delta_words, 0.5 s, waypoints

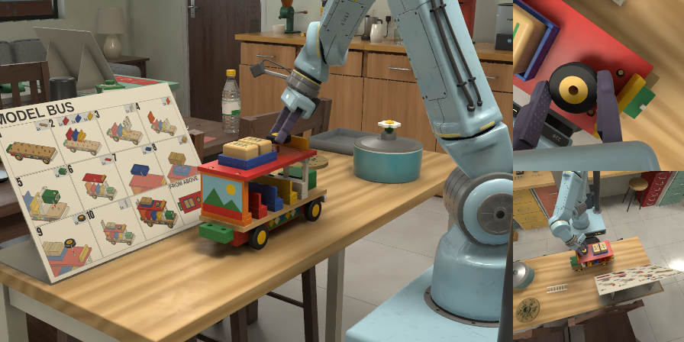R 41 294 1296, -49 87 -6, -14 -1 99, 46. Camera 485, 0 28 96, 100 0 0

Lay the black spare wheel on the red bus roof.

R left 2 down 7 away 1 close 9
